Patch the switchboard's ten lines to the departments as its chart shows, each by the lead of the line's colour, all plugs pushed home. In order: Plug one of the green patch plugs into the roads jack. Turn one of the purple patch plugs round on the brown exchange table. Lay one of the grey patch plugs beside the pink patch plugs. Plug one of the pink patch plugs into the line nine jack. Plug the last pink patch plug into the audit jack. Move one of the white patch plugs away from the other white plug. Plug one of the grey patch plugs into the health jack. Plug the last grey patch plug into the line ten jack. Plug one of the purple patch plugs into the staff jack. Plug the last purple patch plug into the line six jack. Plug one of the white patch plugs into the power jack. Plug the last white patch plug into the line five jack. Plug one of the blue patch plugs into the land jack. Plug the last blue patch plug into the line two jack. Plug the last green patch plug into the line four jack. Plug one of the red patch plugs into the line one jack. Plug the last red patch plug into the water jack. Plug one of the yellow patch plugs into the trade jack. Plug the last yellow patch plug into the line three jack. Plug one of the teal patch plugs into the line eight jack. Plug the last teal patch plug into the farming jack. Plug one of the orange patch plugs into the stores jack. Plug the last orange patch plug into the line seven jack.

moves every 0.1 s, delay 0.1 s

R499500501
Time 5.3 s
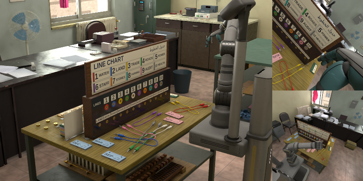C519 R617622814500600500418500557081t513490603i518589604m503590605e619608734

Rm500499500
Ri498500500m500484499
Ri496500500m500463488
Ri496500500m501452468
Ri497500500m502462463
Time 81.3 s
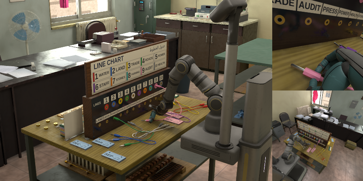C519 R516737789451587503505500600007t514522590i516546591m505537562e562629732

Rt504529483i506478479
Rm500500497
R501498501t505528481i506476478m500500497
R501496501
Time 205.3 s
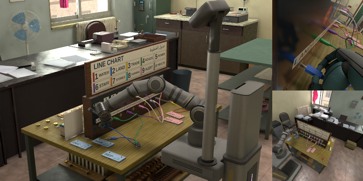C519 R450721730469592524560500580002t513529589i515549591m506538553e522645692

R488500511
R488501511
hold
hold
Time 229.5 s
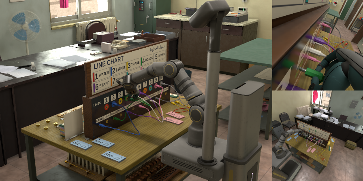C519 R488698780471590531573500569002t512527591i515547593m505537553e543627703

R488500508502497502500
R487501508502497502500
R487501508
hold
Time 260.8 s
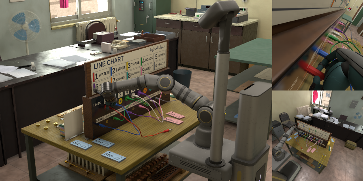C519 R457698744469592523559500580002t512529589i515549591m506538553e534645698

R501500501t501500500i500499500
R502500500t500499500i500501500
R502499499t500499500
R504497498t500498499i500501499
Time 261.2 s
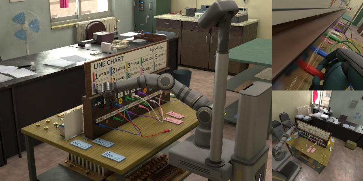C519 R457698744468592523559500581005t512527589i515551592m506538553e535643698

R508494496t500497499i500501499
R514490492500503500500t500492501i499508499m500499503
R519486489501505501500t501491502i499508500m500500505
R525485487502509502500t502496501i499506500m500500505
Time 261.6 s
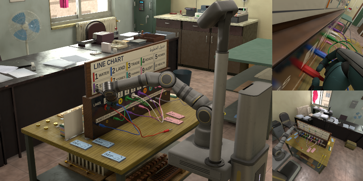C519 R460696742469592524560500580012t512522589i515555591m506537554e538638698

R531484486503513503500t502500501m500500505
R536485486503517503500m500500504
R538486486504520503500m500499504
R539490488504522503500
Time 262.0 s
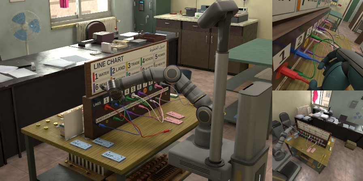C519 R471690737470590532572500569016t514520591i514559591m506537560e545630696

R539495490504523503500
R538501495503524502500
R537506499502524501500
R536511503501524500500e504501507
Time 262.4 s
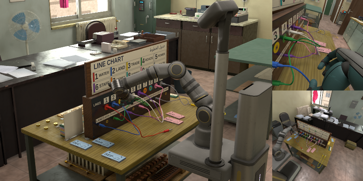C519 R485689735477587544589500546015t514520591i514559591m506536562e548626694

R535515505500524500500
R535518507499524500500
R534519508499524500500
R534519508500523500500
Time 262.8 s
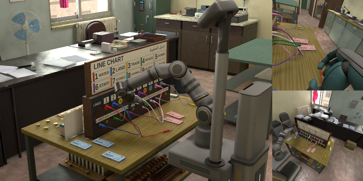C519 R498694736490587549598501518015t514520591i514559591m506536562e549627698

R534519508500523499500
R534518508500523500500
R534518508500524500500
R534519508500523500500
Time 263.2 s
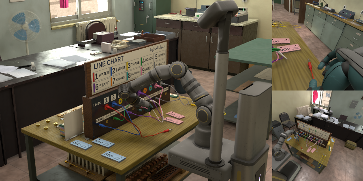C519 R511701739505586550599500490015t514520591i514559591m506536562e551628701

R533520508499523500500
R531522508499522500500
R528525508500522500500
R525529507500520499500
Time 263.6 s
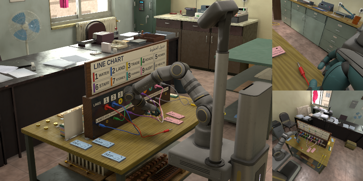C519 R523709742519587546592500462015t514520591i514559591m506536562e552631706

R521532507500519500500
R519535507500518500500
R517536506500517500500
R515533506500515500500
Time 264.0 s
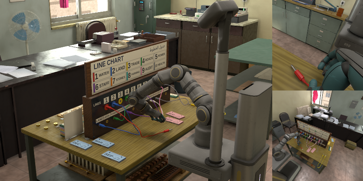C519 R531720744530586541581500441015t514520591i514559591m506536562e552638712

R512528505500513500500
R509520504500509500500
R506514502500506500500
R503507501
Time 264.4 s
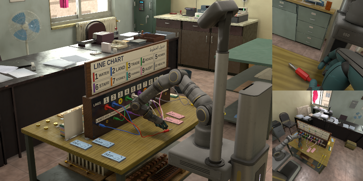C519 R535730745536586536571500430015t514520591i514559591m506536562e551643716

R502503501
hold
R500500500500500500500
hold
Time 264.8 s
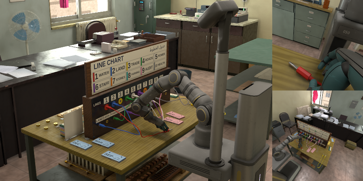C519 R536731746536586535570500428015t514520591i514559591m506536562e552644716

R501500500
R506502503
R510505506
R512509508
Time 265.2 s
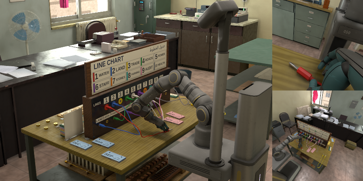C519 R537732746536586535570500428015t514520591i514559591m506536562e552644717

R511511507
R508512505
R505510503
hold
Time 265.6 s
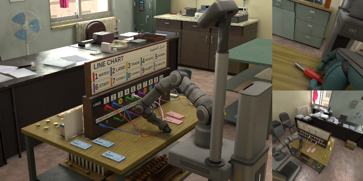C519 R540736748536586535570500428015t514520591i514559591m506536562e553646718

hold
R500500500
hold
hold
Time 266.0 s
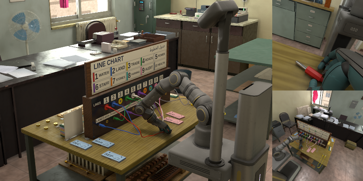C519 R540737748536586535570500428015t514520591i514559591m506536562e553646718

hold
hold
Rt501502500i500498501
Rt501504500i501496501
Ri501495500
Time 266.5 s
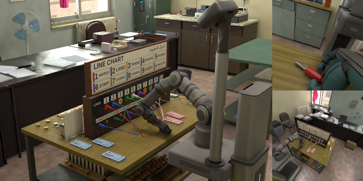C519 R540737748536586535570500428014t514521591i514558592m506536562e553646718

Ri501495500
Rt500502500i500495500
Rt500502500i500495500
Rt500502500i500495500
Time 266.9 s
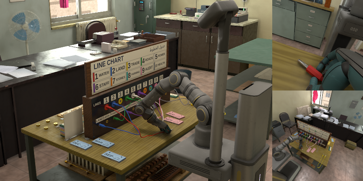C519 R540737748536586535570500428007t515525591i515552592m506536562e553646718

Rt500500499i500499500
Rt501509495i502490494m500500499
Rt502520488i504482486m500500497
Rt504526483i506477480
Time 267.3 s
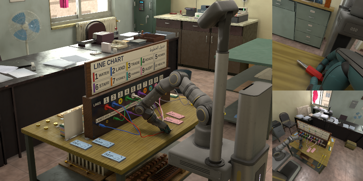C519 R540737748536586535570500428004t515526590i515549591m506536561e553646718

R499497500i506478482m500500497
R498494500500499501500t505525484i506477481m500500497
R496490501500497501500
R494487501500494500500t504524484i506476481m500500497
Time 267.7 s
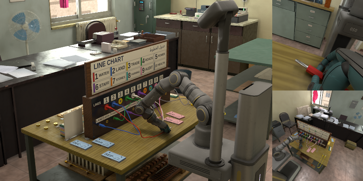C519 R540736748536586536570500429002t515529589i515549591m506537558e553645718

R491485500500491500500
R489484499499487500500
R487485498499483500500i506476480m500500498
R486487499500480500500
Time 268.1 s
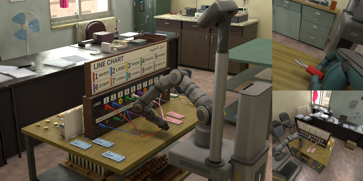C519 R536731748531587539579500438002t514529589i515549591m506537555e552641715

R486489498500478500500
R486489498500477500500m500501499
R486489498500477500500
R485489498500477500500
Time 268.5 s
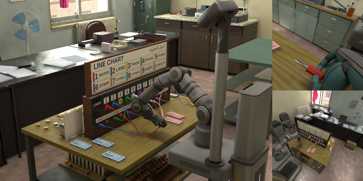C519 R531727748519587546592500462002t514529589i515549591m506537553e552636711

R486490498500478500500
R485490498500477500500
R486489498500477500500
R486489499500477500500
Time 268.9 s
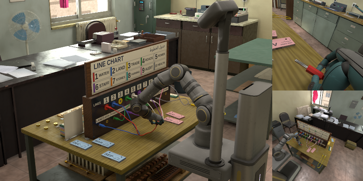C519 R525723747505587550599500489002t515529589i515549591m506538553e552631706

R486490500500477500500
R484492501500477500500
R482494502500477500500
R481495503500478500500
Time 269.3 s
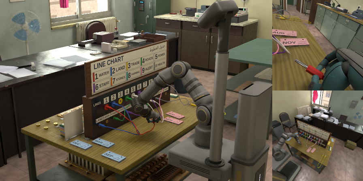C519 R519720747491587549598500518002t515529589i515549591m506538553e554627703

R480497505500478500500
R479498506500477500500
R478499506500477500500
R478500506500477501500
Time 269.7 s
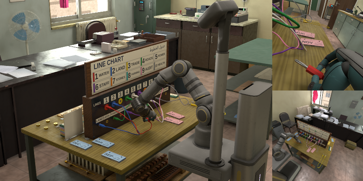C519 R511719749478587545590500544002t515529589i515549591m506538553e555626702

R477500508499478501500
R476500510498478501500
R474499513495480502500
R472500516492483502500
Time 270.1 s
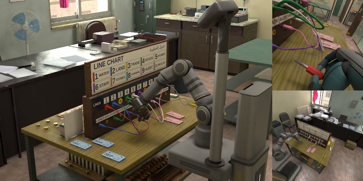C519 R502719751466587535574501567002t515529589i515549591m506538553e556625702

R470501520490487503500e504511518
R469502523489490503500
R472501522490493502500
R476501519492495502500
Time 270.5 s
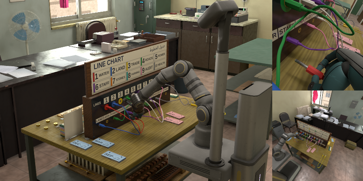C519 R491720757459589519562512577002t515529589i515549591m506538553e556630709

R482501514495497501500
R488501510
hold
hold
